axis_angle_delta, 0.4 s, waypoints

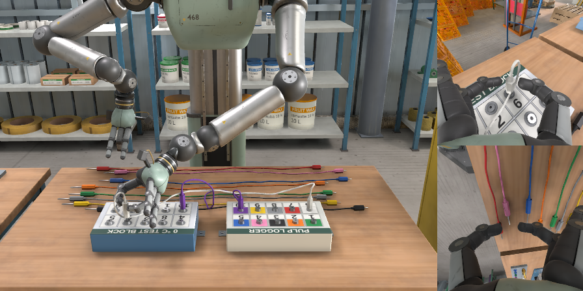R 192 -309 94, 10 -11 -99, 100 1 10, 24, tips 0 -22 129, 23 102 129, 0 20 130, -23 102 129. L 596 -213 104, 69 -60 -41, -66 -75 -3, 25, tips 0 22 129, 23 -102 130, 0 -21 131, -23 -98 134. Base. Camera 1563 67 671, -92 -3 -38, -3 100 -2

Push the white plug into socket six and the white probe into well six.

right position: 0.0 0.0 0.0; thumb: 0.0 -0.1 0.0; index: 0.0 0.0 0.0; middle: 0.0 0.0 0.0; ring: 0.0 0.0 0.0
left position: 0.0 0.0 -1.0; rotation: 0.03 0.02 1.00 3.1; gripper: 2.5; thumb: 0.0 0.0 0.0; index: 0.0 -0.1 0.0; middle: 0.0 0.0 0.0; ring: 0.0 -0.2 -0.2
